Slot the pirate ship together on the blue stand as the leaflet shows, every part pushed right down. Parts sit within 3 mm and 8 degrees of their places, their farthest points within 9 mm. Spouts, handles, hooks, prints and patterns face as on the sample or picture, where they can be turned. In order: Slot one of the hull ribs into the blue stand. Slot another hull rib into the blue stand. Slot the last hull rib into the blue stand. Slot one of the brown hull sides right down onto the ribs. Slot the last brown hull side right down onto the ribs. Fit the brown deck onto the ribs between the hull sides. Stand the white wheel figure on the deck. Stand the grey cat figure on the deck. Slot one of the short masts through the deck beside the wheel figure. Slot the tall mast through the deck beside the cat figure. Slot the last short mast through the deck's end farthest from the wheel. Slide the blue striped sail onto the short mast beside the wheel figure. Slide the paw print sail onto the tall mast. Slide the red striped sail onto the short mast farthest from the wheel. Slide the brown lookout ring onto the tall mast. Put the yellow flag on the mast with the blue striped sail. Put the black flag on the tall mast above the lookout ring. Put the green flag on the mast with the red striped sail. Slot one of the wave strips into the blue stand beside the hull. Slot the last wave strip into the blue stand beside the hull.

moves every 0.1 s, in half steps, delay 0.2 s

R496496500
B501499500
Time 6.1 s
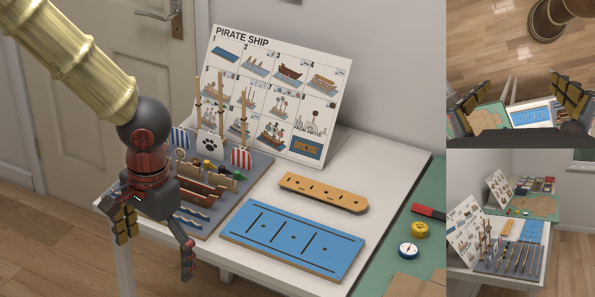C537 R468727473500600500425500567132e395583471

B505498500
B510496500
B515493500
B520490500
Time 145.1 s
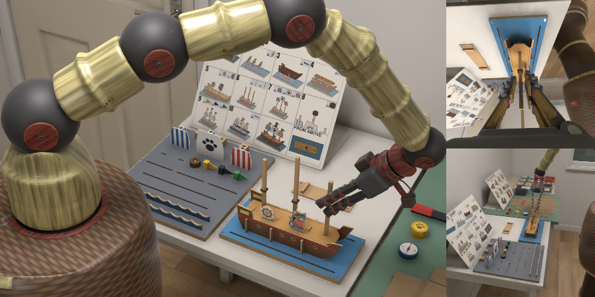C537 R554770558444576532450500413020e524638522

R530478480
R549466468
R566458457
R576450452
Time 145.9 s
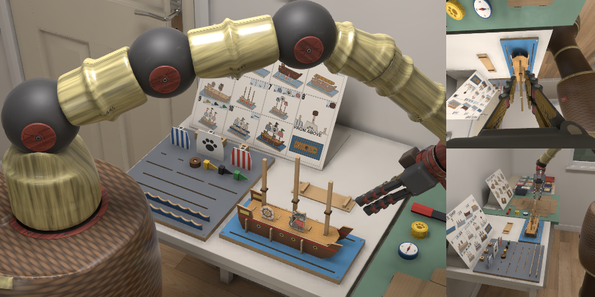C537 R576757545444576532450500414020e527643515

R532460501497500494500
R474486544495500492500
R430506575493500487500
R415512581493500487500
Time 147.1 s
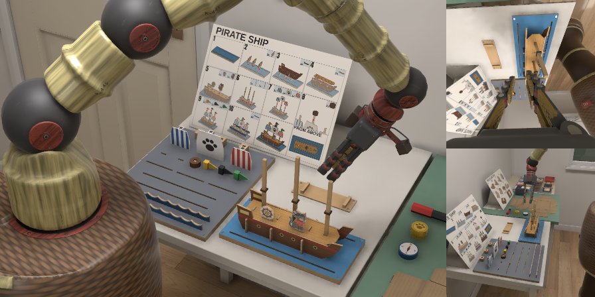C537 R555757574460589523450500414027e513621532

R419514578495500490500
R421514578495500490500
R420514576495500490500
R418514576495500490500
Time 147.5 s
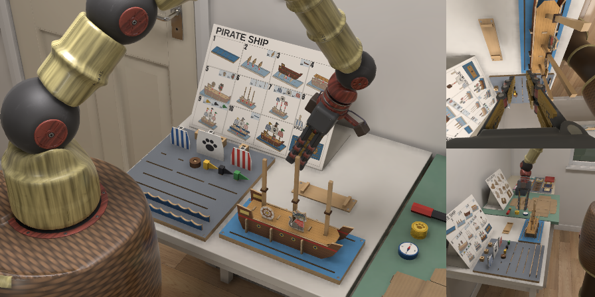C537 R538761591467592519450500413027e503615544

R417516578495500490500
R419516578495500490500
R421516578495500490500
R420514576495500490500
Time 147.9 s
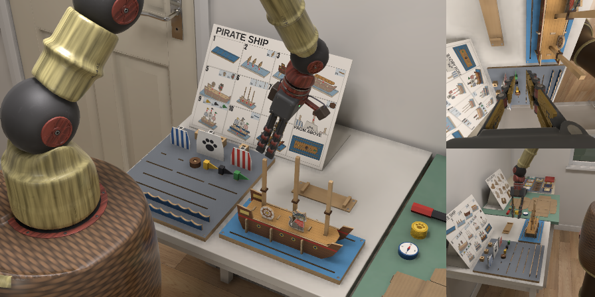C537 R522765607474596515450500413027e493613557

R420516576495500490500
R422514576495500490500
R422514574495500490500
R422514574495500490500
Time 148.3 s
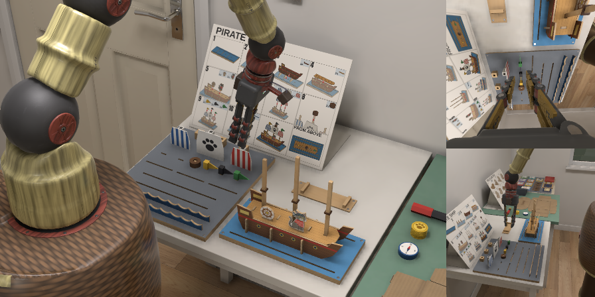C537 R505769623482598510450500413027e481613570

R422516574495500490500
R422516574497500490500
R422514574497500490500
R422516572495502490500
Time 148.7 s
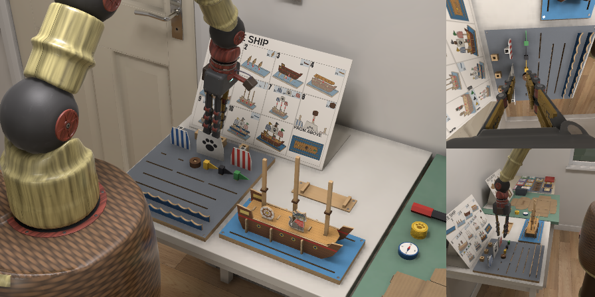C537 R489772639490599505450500413027e468616582

R426522574495502490500
R428534568495500490500
R441550553497500492500
R463562533
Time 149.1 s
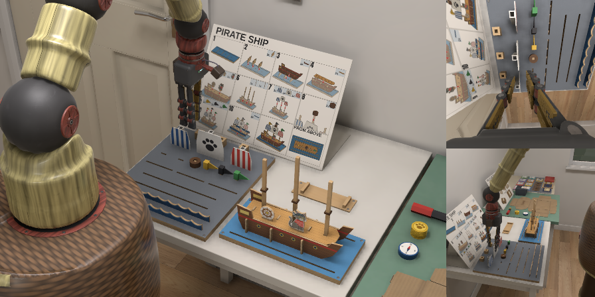C537 R473777655498600501450500414027e455622593

R483560513
R496544500
R500522498
R500506496
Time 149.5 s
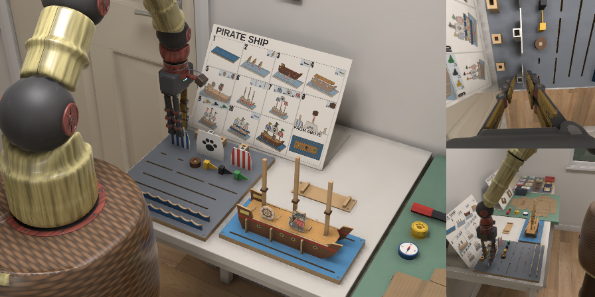C537 R466790662500600499450500414027e448635601

Re507510517
Re507508517
hold
Re503510514
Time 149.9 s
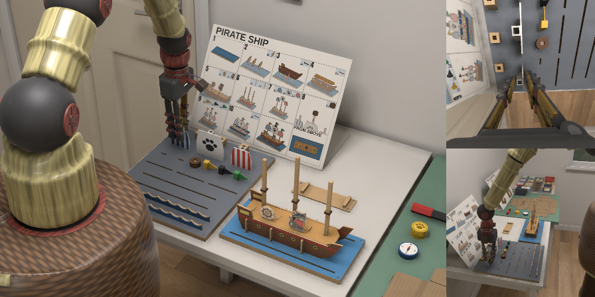C537 R466792662500600500450500414027e448637602

Re503510514
Re503510514
R502496494
hold
R502496494
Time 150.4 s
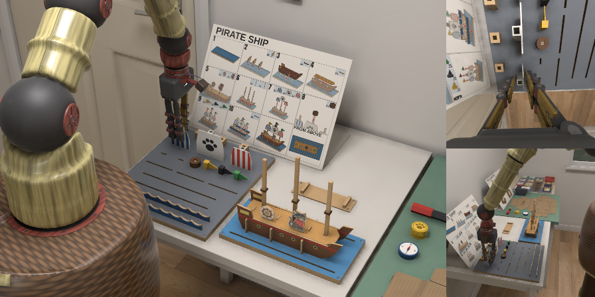C537 R466792662500600500450500414027e449637602

hold
Re503510514
hold
hold
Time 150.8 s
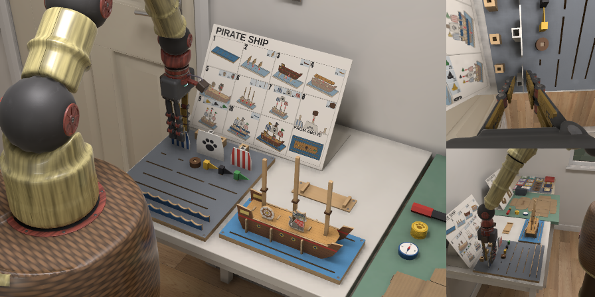C537 R466792662500600500450500414027e449637602

R500496498500500500485
hold
hold
hold
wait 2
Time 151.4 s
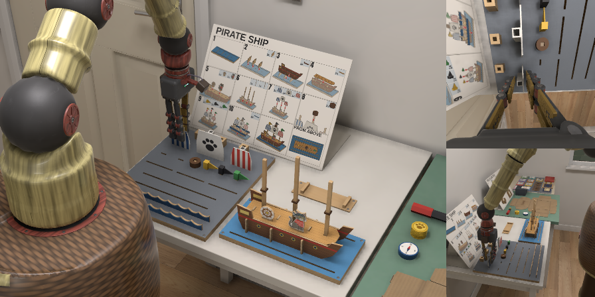C537 R466792662500600500450500414027e449637602

hold
R500496496500500500495
hold
R500488496
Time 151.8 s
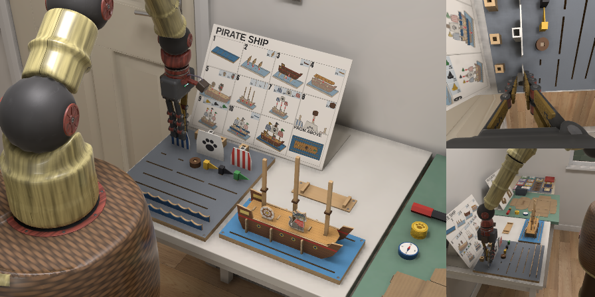C537 R466792662500600500450500414015e449637602

R500474496
R500458496
R500446494
R512438479
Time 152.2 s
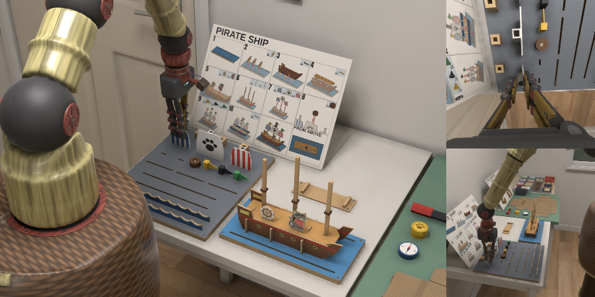C537 R466790662500600500450500414015e449635602

R526434458
R539436435
R549440420
R555446412
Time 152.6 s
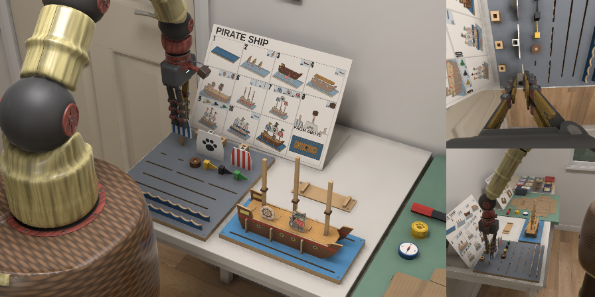C537 R469779658500600501450501414015e450625597

R555448410
R555448412
R553448412
R553448410
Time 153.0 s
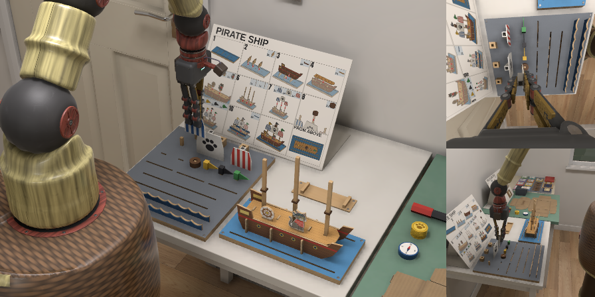C537 R479768641500600501449501414015e456611586

R555448410
R557446412
R555448410
R555448410
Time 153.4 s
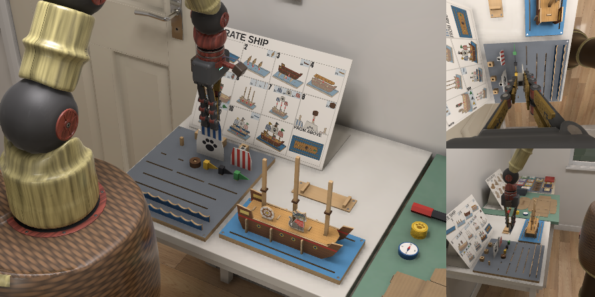C537 R491758623500600501449501414015e461600572

R555448410
R555446410
R555448410
R555448410
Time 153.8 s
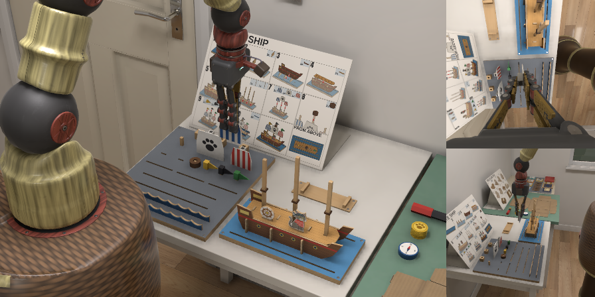C537 R502747605500600501450501414015e465591558

R555450410
R551468422
R541492437
R525512462
